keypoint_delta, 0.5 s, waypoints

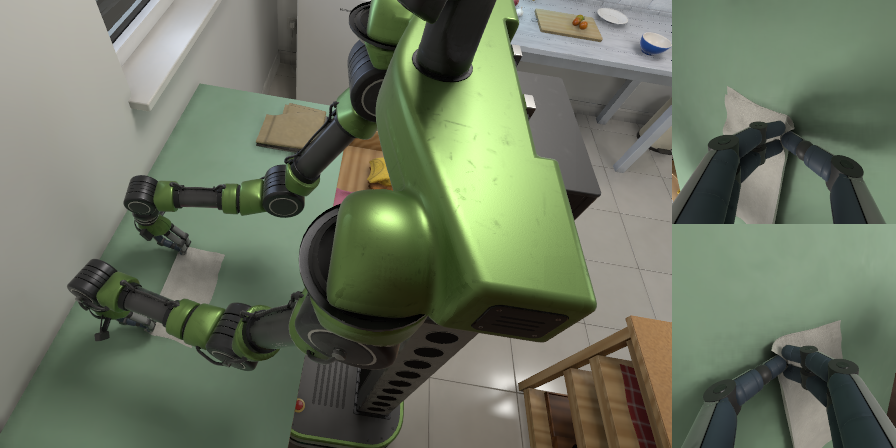R -354 1023 602, 47 88 -10, 86 -48 -18, 0, tips 0 -7 142, 12 6 144, -12 6 144. L -388 1023 372, 47 88 -4, -88 47 6, 0, tips 0 6 142, 12 -7 144, -12 -7 145. Base. Camera 1190, 8 82 57, 100 -9 0

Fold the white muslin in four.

R499495498477509507479513506t500500501i500501500m500501500 L500496500478509501480512501t500499500i500501500m500501499 B501501500
